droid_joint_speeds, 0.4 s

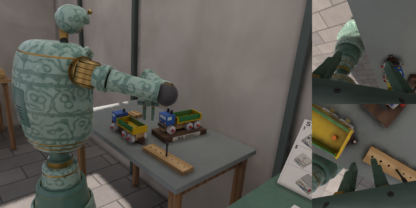R joints 79 48 -82 120 113 -111 -117, 402 -193 166, 1 0 -100, 69 -72 0, 30. L joints 40 84 -34 118 142 -112 129, 330 362 223, -17 -30 -94, 87 -50 0, 90. Torso joints 356. Base. Camera -402 -1198 658, 61 73 -31, 77 -64 4

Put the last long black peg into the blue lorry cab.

[-0.21, 0.72, 0.19, 0.03, -0.07, 0.21, -0.62, 0.71, 0.00, 0.00, 0.00, 0.00, 0.00, 0.00, 0.00, 0.19, 0.000, 0.000, 0.000, 0.000]
